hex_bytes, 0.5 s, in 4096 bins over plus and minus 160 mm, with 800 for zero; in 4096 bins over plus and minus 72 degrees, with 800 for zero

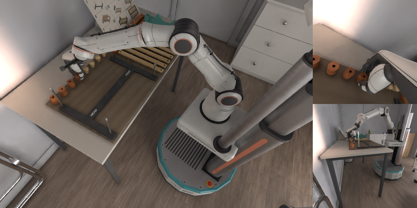R -371 789 674, 0 100 0, -74 0 68, 28, tips 21 41 177, 34 89 179, 9 91 178, -14 57 94, -30 56 85. Base. Camera 1617, 7 84 54, 100 -8 0

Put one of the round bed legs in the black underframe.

800800800800800800EA980A87D7DD7F67EE7EB8007B57EA7FB8027E97FB7FF7F1800800800
